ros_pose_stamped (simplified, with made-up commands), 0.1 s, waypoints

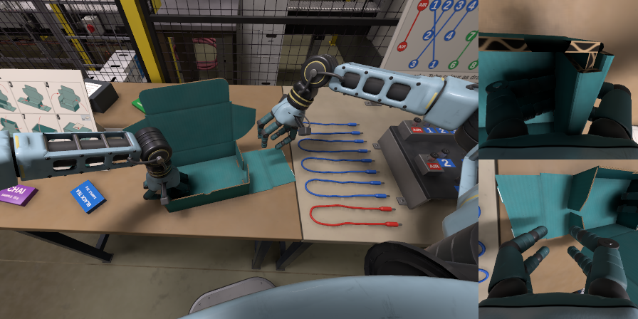R 476 -217 114, 1 41 -91, 3 91 41, 30, tips 19 -23 131, 19 23 131, -19 23 131, -19 -23 131. L 450 106 -3, 1 10 -99, -1 99 10, 3, tips 19 11 105, 19 -8 103, -19 -9 103, -19 10 104. Base. Camera 120 -21 567, 56 -16 -81, -28 -96 0
right_pose: {position: {x: 0.4762, y: -0.2165, z: 0.1143}, orientation: {x: 0.014, y: 0.978, z: 0.208, w: 0.002}}
right_gripper: {position: 0.0303}
right_thumb: {thumb_x: 0.0186, thumb_y: -0.0232, thumb_z: 0.1309}
right_index: {index_x: 0.0186, index_y: 0.0233, index_z: 0.1312}
right_middle: {middle_x: -0.0186, middle_y: 0.0230, middle_z: 0.1310}
right_ring: {ring_x: -0.0186, ring_y: -0.0229, ring_z: 0.1311}
left_pose: {position: {x: 0.4502, y: 0.1055, z: -0.0026}, orientation: {x: -0.003, y: 0.999, z: 0.052, w: 0.005}}
left_gripper: {position: 0.0028}
left_thumb: {thumb_x: 0.0185, thumb_y: 0.0111, thumb_z: 0.1055}
left_index: {index_x: 0.0186, index_y: -0.0079, index_z: 0.1028}
left_middle: {middle_x: -0.0186, middle_y: -0.0092, middle_z: 0.1026}
left_ring: {ring_x: -0.0186, ring_y: 0.0098, ring_z: 0.1037}
base: {forward: 0.0000, left: 0.0000, turn_left: 0.000}

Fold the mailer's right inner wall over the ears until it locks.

right_pose: {position: {x: 0.4889, y: -0.2666, z: 0.0807}, orientation: {x: 0.018, y: 0.956, z: 0.291, w: 0.003}}
right_gripper: {position: 0.0302}
left_pose: {position: {x: 0.4501, y: 0.1057, z: -0.0126}, orientation: {x: -0.003, y: 0.999, z: 0.053, w: 0.000}}
left_gripper: {position: 0.0000}
left_thumb: {thumb_x: 0.0185, thumb_y: 0.0016, thumb_z: 0.0977}
left_index: {index_x: 0.0186, index_y: 0.0036, index_z: 0.0939}
left_middle: {middle_x: -0.0186, middle_y: 0.0024, middle_z: 0.0938}
left_ring: {ring_x: -0.0186, ring_y: -0.0045, ring_z: 0.0927}
base: {forward: 0.0000, left: -0.0005, turn_left: -0.001}
